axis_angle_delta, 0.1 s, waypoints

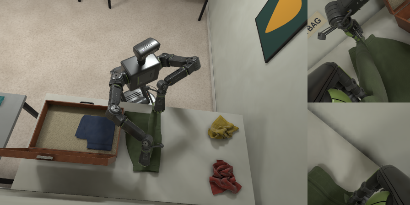R 664 -322 96, 0 -1 -100, 81 -58 0, 0, tips 13 38 125, 22 50 126, 5 51 125, -13 47 122, -28 49 109. L 393 -85 226, -1 0 -100, -81 59 1, 0, tips 14 -36 125, 22 -52 126, 3 -51 126, -12 -47 122, -28 -49 109. Base. Camera 798 -506 1516, -33 31 -90, 52 85 10

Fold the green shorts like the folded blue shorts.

right position: 0.1 0.1 -0.1; rotation: -0.44 0.25 0.86 0.6; gripper: 0.0; thumb: 0.6 3.9 -2.0; index: -0.4 -2.1 -1.0; middle: 0.0 -1.1 -0.6; ring: 0.0 0.1 0.0; little: 0.0 0.1 0.0
left position: 0.1 0.1 0.0; rotation: -0.88 -0.48 0.04 0.7; gripper: 0.0; thumb: 0.6 -3.9 -2.0; index: -0.3 2.2 -1.1; middle: 0.1 1.1 -0.6; ring: 0.0 0.0 0.0; little: 0.0 -0.1 0.0
base: -3.3 -4.5 0.0
